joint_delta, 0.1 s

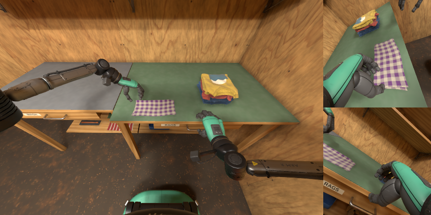R joints 78 72 -120 142 -33 -73 112, 421 -174 874, 60 6 -80, 80 0 60, 47, tips 15 16 124, 21 78 125, 4 78 125, -13 78 121, -27 80 109. L joints 89 40 -94 66 125 -58 -56, 590 148 877, -10 -8 -99, -33 94 -5, 37, tips 15 -21 124, 21 -73 125, 4 -73 125, -13 -73 121, -27 -75 109. Torso joints 242. Base. Head 0 40. Camera 139 0 1293, 68 0 -74, 0 -100 0

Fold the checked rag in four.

R437500465462352459565499t500500500i500499500r500499500l500499500 L482476518456512444410501t500500500i500500500m500500500r500500500l500500500 B500500500
